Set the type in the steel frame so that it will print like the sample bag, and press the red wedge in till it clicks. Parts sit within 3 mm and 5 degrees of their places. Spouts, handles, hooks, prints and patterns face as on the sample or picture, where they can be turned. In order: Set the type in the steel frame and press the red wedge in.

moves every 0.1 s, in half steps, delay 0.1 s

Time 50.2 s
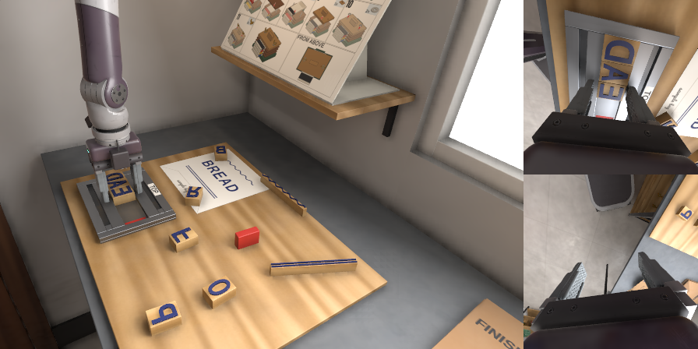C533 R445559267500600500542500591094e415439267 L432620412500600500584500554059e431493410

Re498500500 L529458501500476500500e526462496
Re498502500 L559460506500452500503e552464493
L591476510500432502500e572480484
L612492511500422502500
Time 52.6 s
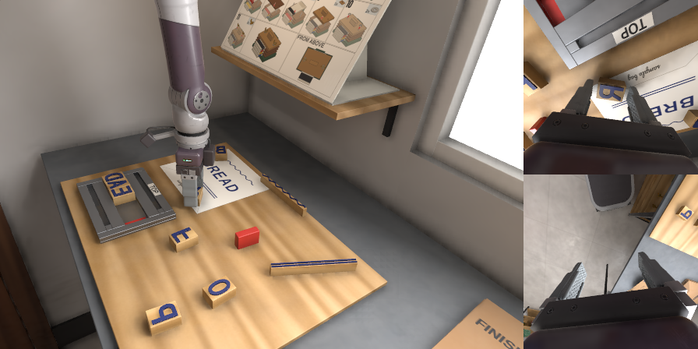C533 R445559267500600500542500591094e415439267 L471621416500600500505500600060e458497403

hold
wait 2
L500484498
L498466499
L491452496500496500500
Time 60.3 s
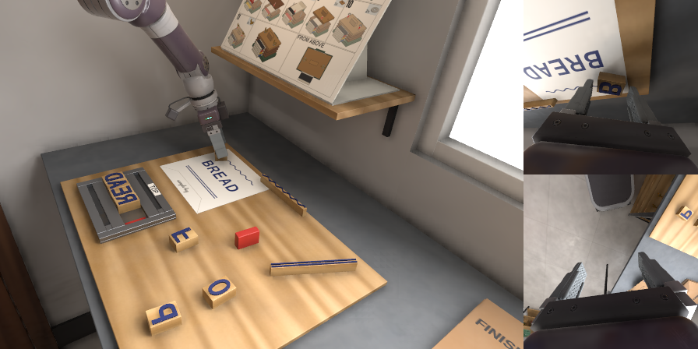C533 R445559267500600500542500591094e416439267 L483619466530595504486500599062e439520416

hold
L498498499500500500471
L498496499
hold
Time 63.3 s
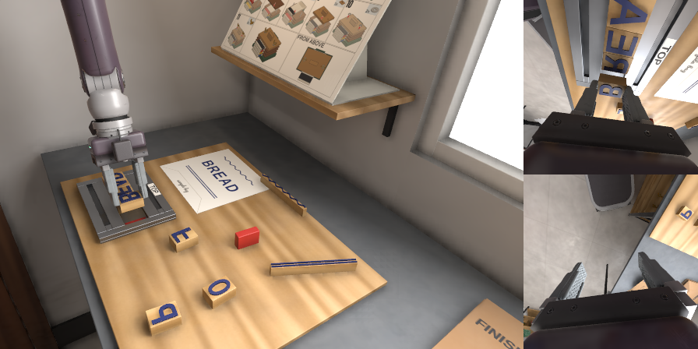C533 R445559267500600500542500591094e416439267 L442613398517595473584500554045e426491399

L500516500
L498514499
L498512499
hold
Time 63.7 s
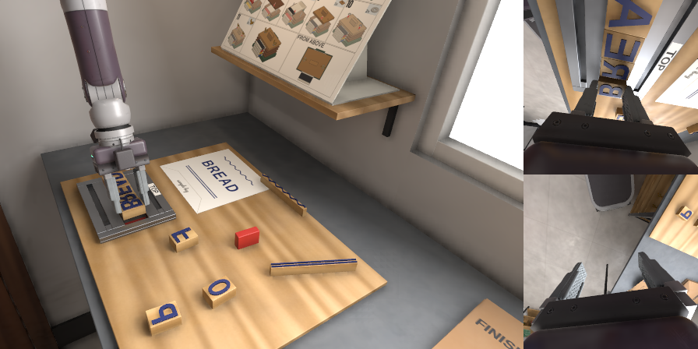C533 R445559267500600500542500591094e416439267 L442617397517595474584500555045e426495399

hold
hold
L498494500508500506500
L497490503517500510500
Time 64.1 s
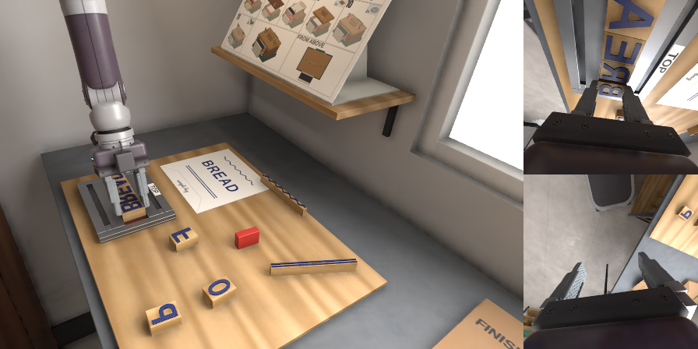C533 R445559267500600500542500591094e416439267 L442618398517595474584500555045e426496399

L498492500520500513500
L500496498518500512500
L500498498512500507500
hold
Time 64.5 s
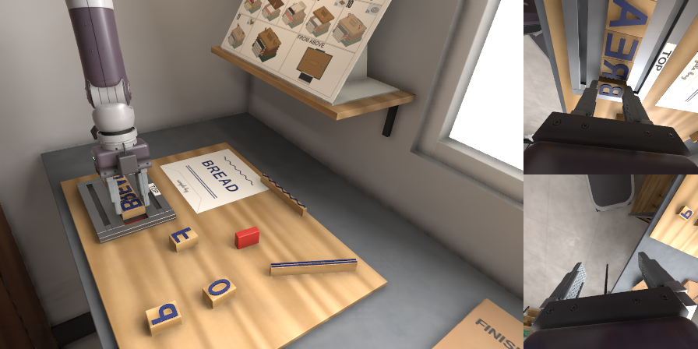C533 R445559267500600500542500591094e416439267 L442617398509599487584500555045e430492394

hold
hold
L498486499
L499474496500500502500
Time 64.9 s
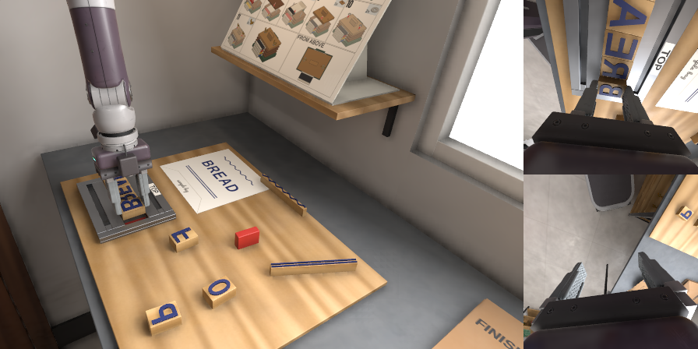C533 R445559267500600500542500591094e416439267 L442617398508599488584500555045e431492393

L503466481505500505500
L510466460512500507500
L520482433518500512500
L522502418520500515500
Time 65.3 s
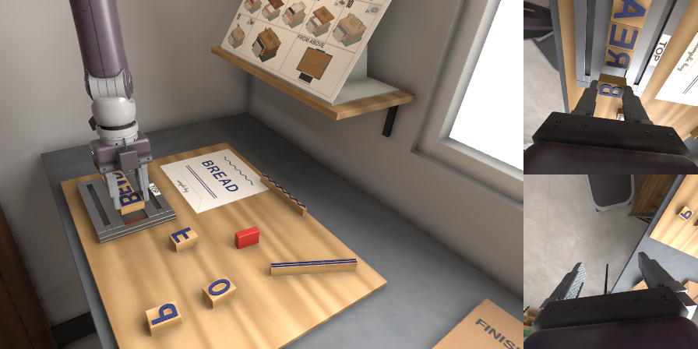C533 R445559268500600500542500591094e416439267 L444611394504600494584500555045e434485388

L519528429518502512500
L513548453510502508500
Re500498500 L506548476e525548477
L500536492e513536495
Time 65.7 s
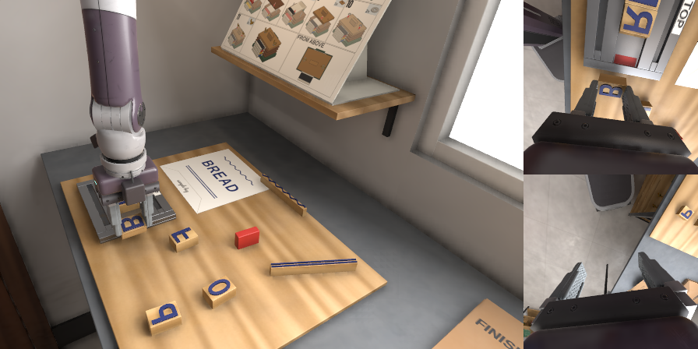C533 R445559267500600500542500591094e416439267 L448616379495600506584501555045e447490374

L498522499
L498516499
L498520499502500500500
L498522499500500500517
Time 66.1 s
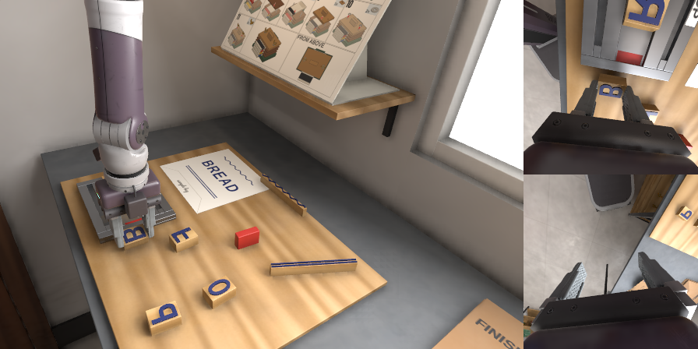C533 R445559267500600500542500591094e415439267 L449620378495600506584501555045e449494373

L498524499
hold
hold
hold
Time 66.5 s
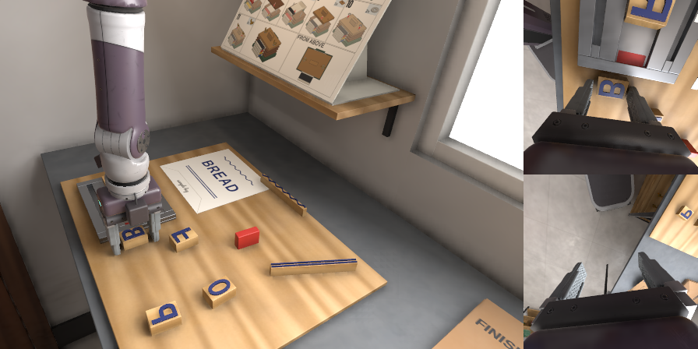C533 R445559267500600500542500591094e415439267 L449624378495600506584501555062e448497373

hold
hold
hold
hold
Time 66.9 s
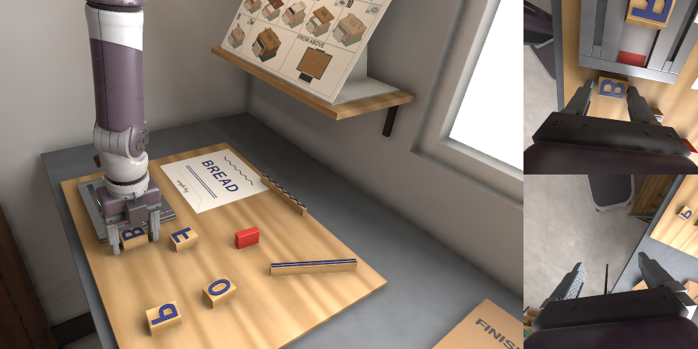C533 R445559267500600500542500591094e415439267 L449623378495600506584501555062e448497373

L498484499
Re502500500 L498466499e509468502
Re504500499 L498448499e514450505
Re502500501 L500442500e510444506
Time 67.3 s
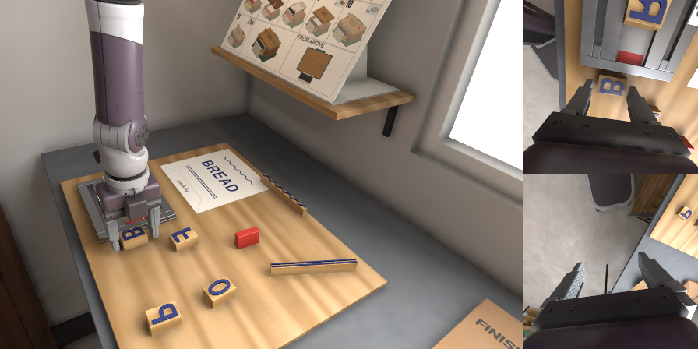C533 R445559267500600500542500591094e415439267 L449620378495600506584501555062e449494373

L500460500497500497500e493462504
L500484498492500494500e477486506
L500494498490500494500e473496509
Re498500500 L498500499493502496500e479502507
